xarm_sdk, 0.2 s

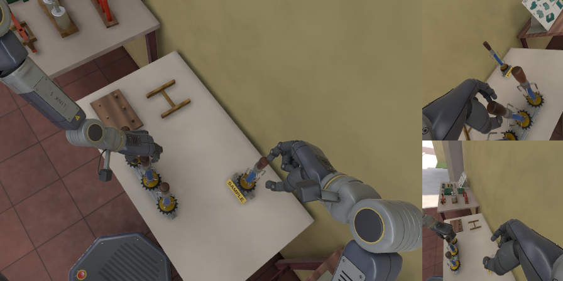R 476 -213 1391, -21 38 -90, 87 49 0, 24, tips 15 20 124, 15 74 125, 7 43 74, -10 40 66, -22 39 60. L 409 96 1058, 0 0 -100, -75 66 0, 37, tips 16 -21 125, 24 -73 125, 6 -73 125, -10 -40 66, -21 -39 60. Base. Camera 232 -172 1946, 37 15 -92, 59 -80 10
right.set_servo_cartesian([476.0, -212.6, 1391.2, 180.0, -25.5, 119.4])
right.set_gripper_position(208)
right.move_thumb(14.6, 19.9, 124.2)
right.move_index(15.2, 73.9, 125.1)
right.move_middle(6.6, 43.0, 73.6)
right.move_ring(-9.8, 40.1, 65.7)
right.move_little(-21.7, 39.4, 59.6)
left.set_servo_cartesian([409.0, 96.1, 1058.1, -179.9, -0.1, -131.4])
left.set_gripper_position(328)
left.move_thumb(15.6, -21.0, 124.6)
left.move_index(24.0, -72.8, 125.4)
left.move_middle(6.0, -73.2, 124.9)
left.move_ring(-9.9, -40.3, 65.7)
left.move_little(-21.5, -39.3, 59.5)
base.move(0.0, 0.0, 0.0)

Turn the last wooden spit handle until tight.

right.set_servo_cartesian([475.7, -211.8, 1391.4, 180.0, -25.4, 119.4])
right.set_gripper_position(210)
right.move_thumb(14.8, 19.9, 124.2)
right.move_index(15.1, 72.9, 125.1)
right.move_middle(6.2, 43.5, 73.4)
right.move_ring(-9.8, 40.1, 65.6)
right.move_little(-21.2, 39.3, 58.9)
left.set_servo_cartesian([410.3, 95.6, 1057.7, -179.3, -0.1, -109.9])
left.set_gripper_position(329)
left.move_thumb(15.5, -21.1, 124.6)
left.move_middle(6.0, -73.3, 124.9)
left.move_ring(-9.9, -40.3, 65.8)
left.move_little(-21.3, -39.6, 59.1)
base.move(0.0, -0.2, 0.0)
